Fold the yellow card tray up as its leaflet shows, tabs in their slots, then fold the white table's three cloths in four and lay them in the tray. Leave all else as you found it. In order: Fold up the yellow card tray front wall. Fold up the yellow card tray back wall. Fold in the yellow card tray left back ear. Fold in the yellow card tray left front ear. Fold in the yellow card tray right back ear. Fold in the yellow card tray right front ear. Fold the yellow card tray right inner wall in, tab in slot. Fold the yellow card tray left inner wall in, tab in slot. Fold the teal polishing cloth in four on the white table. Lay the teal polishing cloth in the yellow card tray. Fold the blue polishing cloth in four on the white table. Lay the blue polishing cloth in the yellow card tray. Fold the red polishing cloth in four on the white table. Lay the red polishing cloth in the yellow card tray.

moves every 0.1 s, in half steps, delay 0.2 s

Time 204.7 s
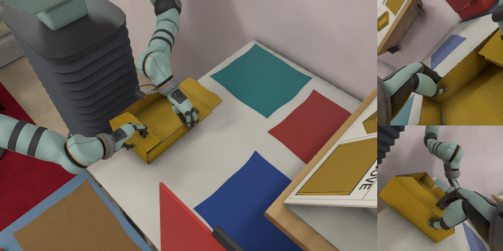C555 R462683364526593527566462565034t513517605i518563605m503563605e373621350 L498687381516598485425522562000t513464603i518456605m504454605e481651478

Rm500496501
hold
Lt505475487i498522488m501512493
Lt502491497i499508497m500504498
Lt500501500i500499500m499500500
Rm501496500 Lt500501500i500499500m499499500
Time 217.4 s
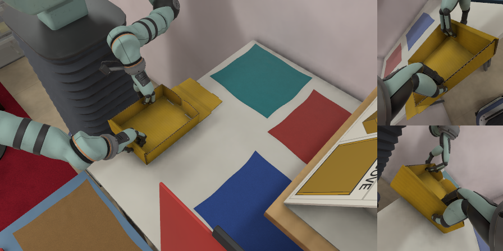C555 R460690363516597517570477567015t513529603i517556605m503557606e375619349 L463687405482597516425476562000t513465604i518456605m505454605e479654481

Rt502523489i499477490m501487494
R500496500
Rt502517493i500483494m500490496
R501496499t501505498i504495499m500497499
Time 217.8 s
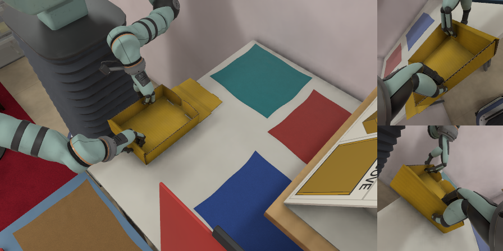C555 R459690362518597519570474567014t513530603i517556605m504557606e374620349 L463687405482597516425476562000t513465604i518456605m505454605e479654481

R501496501497500500500t501500500i504501500m500501500
R503498506491500506500t500499500i502502500m500502500
R501498510487500513500t500501500i501500500m500501500 Lt506463476
R504502510484500518500t500500499i501500500
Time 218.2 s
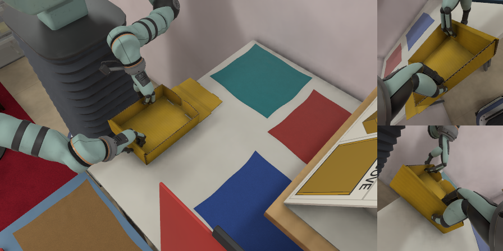C555 R460690362518597518570475567016t514528603i517557605m504557606e375619349 L463687405482597516425476562000t513465604i518456605m505454605e479654481

R506504509481500521500t500499500i500501500m500501500
R506504509480500520500
R506504509480500520500t500499500i499502500m500503500
R504506507483500520500
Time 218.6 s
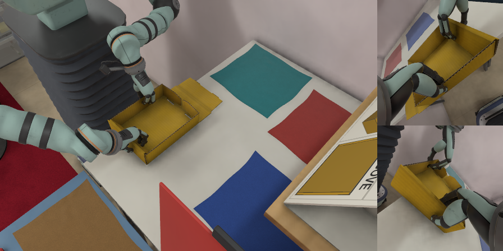C555 R460691363506600507572491569022t513525603i518559605m504560606e380613348 L463687405482597516425476562000t513465604i518456605m505454605e479654481

R504504507486500517500t500501499
R501502504491500508500t500502499
Rt501503499
Rt501504499m500499500
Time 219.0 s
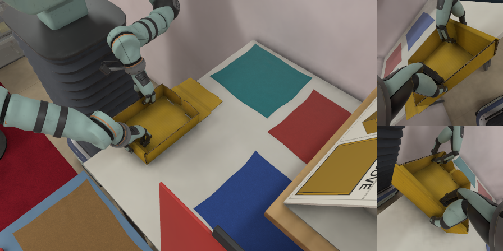C555 R461692364492599494572510569027t513522604i518562606m504563606e388607348 L463687405482597516425476562000t513465604i518456605m505454605e479654481

Rt500502500i500496499m500497499
R499498501499500501500t501510498i500490498m500494498 Lt504472485i498518491m500510495
R500500500t502523492i500482495m500490497 Lt501491497i499505498m500503499
R503502497497500503500t504535483i499475491m500487495 Lt500501500i500499500m500499500
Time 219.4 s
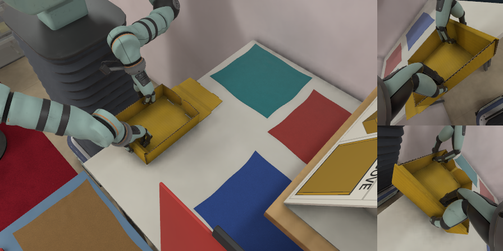C555 R461692364491599493572511569027t513523603i517562605m504563606e389606348 L463687405482597516425476562000t513465604i518456605m505454605e479654481

R500502497 Lt500501500i500499500m500499500
R496502496t505535482i500477491m500487496 Lt500502500i500499500m500498500
R496500496i501477491m500488497 Lt500502500i500498500m500498500
R494498497t505524486i500479491m500490497 Lt500506500i500494500m500494500
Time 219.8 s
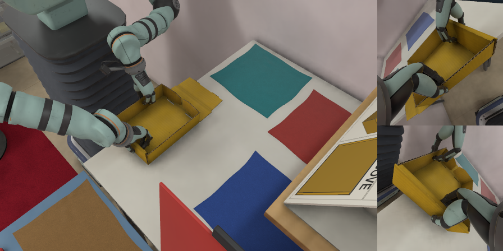C555 R461693364490599491572513569015t512528602i516555604m504557604e390606349 L463687405482597516425476561001t513467605i518454605m505453605e479654481

R493498498t503525486m500490497 Lt500510499i500492500m499493500
R496498499t503526485i497479490m500490496 Li500493500
Rt504528484i500478490m500489496 Lt500504500m499497500
Lm499499500
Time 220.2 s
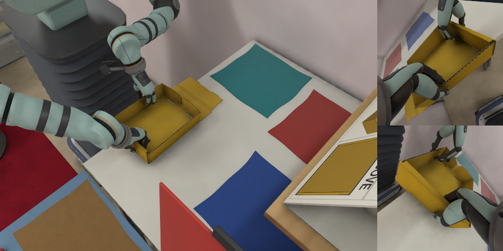C555 R460693363490599491572513568004t513535601i516551604m504552603e389606348 L463687405482597516425476561012t513473604i518449605m505447605e479654481

Li500499500
hold
hold
L499488501499504499500
Rm501489494 L499478501497508497500
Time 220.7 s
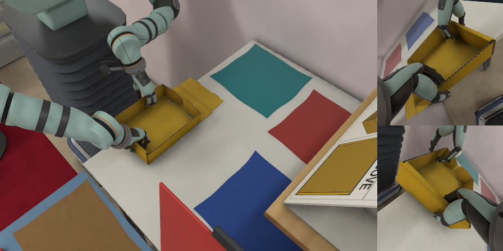C555 R460693362490599491572513568004t513534602i518550604m503551604e389606348 L463687405482597516425476561020t513477604i518445605m503445605e479654481

L500474500497508497500
L500474500497508497500
L500476500494514494500
L499476499490520493500
